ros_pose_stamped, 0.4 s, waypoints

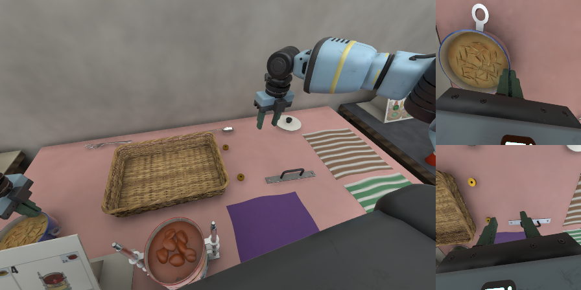R 564 -340 983, 0 2 -100, 0 -100 -2, 49. L 545 442 850, -1 0 -100, 99 -17 -1, 3. Base. Head -18 46. Camera 163 -25 1367, 66 -22 -72, -31 -95 0
right_pose: {position: {x: 0.5642, y: -0.3400, z: 0.9830}, orientation: {x: -1.000, y: -0.003, z: 0.002, w: 0.008}}
right_gripper: {position: 0.0494}
left_pose: {position: {x: 0.5452, y: 0.4418, z: 0.8500}, orientation: {x: -0.764, y: -0.646, z: 0.003, w: 0.002}}
left_gripper: {position: 0.0035}
base: {forward: 0.0000, left: 0.0000, turn_left: 0.000}
head: {pan: -0.316, tilt: 0.800}

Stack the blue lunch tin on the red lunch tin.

right_pose: {position: {x: 0.5643, y: -0.3399, z: 0.9830}, orientation: {x: -1.000, y: -0.003, z: 0.002, w: 0.008}}
left_pose: {position: {x: 0.5452, y: 0.4425, z: 0.8622}, orientation: {x: -0.764, y: -0.646, z: 0.004, w: 0.002}}
left_gripper: {position: 0.0003}
base: {forward: 0.0001, left: 0.0000, turn_left: 0.000}
